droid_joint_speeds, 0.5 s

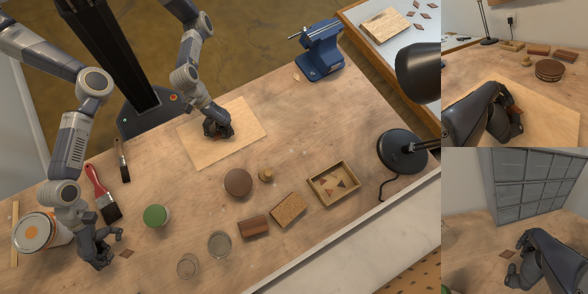R joints -31 59 73 67 -35 -48 18, 706 -219 915, 36 38 -85, 71 -70 -1, 20, tips 17 23 107, 17 71 108, 6 44 74, -10 40 66, -21 39 60. L joints 59 28 -83 104 -7 -76 96, 537 207 887, 41 -29 -87, -58 -81 0, 11, tips 18 -29 106, 17 -65 108, 6 -45 63, -10 -43 56, -22 -42 51. Torso joints 609. Camera 766 87 1623, -25 15 -96, 48 88 1

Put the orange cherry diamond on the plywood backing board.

[0.11, 0.02, -0.03, -0.17, -0.06, 0.05, 0.02, 0.79, 0.000, 0.000, 0.000, 0.000, 0.000, 0.000, 0.000, 0.000, 0.000, 0.000, 0.000, 0.000, 0.000, 0.000, 0.000, 0.01, -0.01, -0.01, -0.01, -0.01, 0.02, 0.00, 1.00, 0.000, 0.006, 0.002, -0.002, -0.006, 0.002, 0.000, 0.002, 0.006, 0.000, 0.001, 0.003, 0.002, 0.002, 0.004, 0.000]
